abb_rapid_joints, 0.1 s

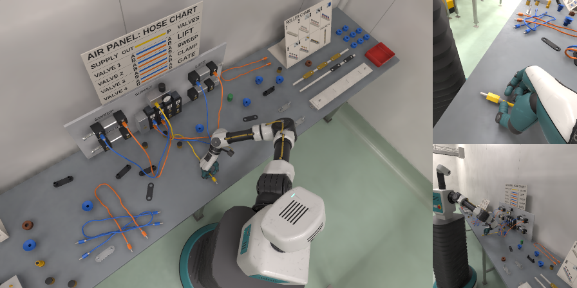R joints -32 67 104 110 -55 -52, 216 -349 871, -33 29 -90, 66 75 0, 4, tips 18 33 105, 18 61 106, 6 43 73, -10 40 65, -22 39 59. Torso joints 462. Base. Camera 245 167 2301, -1 -44 -90, -97 -21 11
MoveAbsJ [-31.7,67.0,104.0,110.2,-54.7,-52.0], vmax, fine, tool0;
g_MoveTo 4.0;
Set_thumb [17.8,33.3,105.2];
Set_index [18.1,61.4,106.5];
Set_middle [6.5,43.4,72.9];
Set_ring [-9.8,40.2,65.0];
Set_little [-21.7,39.4,58.6];
Set_torso [462.2];
Set_base [0.0,0.0,0.0];

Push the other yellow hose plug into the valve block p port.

MoveAbsJ [-29.7,62.8,102.0,106.9,-57.8,-52.6], vmax, fine, tool0;
g_MoveTo 7.8;
Set_thumb [17.0,30.7,106.2];
Set_index [17.3,63.3,107.2];
Set_middle [6.5,43.6,74.0];
Set_ring [-9.9,40.2,65.1];
Set_little [-21.3,39.1,58.9];
